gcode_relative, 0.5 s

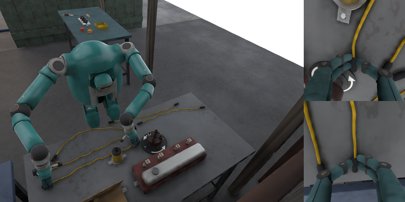R 544 -470 20, 9 -16 -98, 100 6 8, 8, tips 0 -11 143, 12 13 145, -12 14 146. L 535 27 23, 3 17 -98, -97 -22 -7, 8, tips 0 12 143, 12 -13 145, -12 -13 145. Base. Camera 1148 -280 1006, -61 42 -67, 51 86 6

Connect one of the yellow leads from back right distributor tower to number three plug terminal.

T1 G91 G1 X-8.6 Y65.7 Z56.2 A19.7 B0.8 C-7.2 S0.0
T2 G91 G1 X4.0 Y6.3 Z51.2 A-19.6 B-4.3 C-0.3 S0.0
T2 M100 (thumb) 0.0 2.8 2.0
T2 M100 (index) 0.0 -2.5 1.3
T2 M100 (middle) 0.0 -2.8 2.1
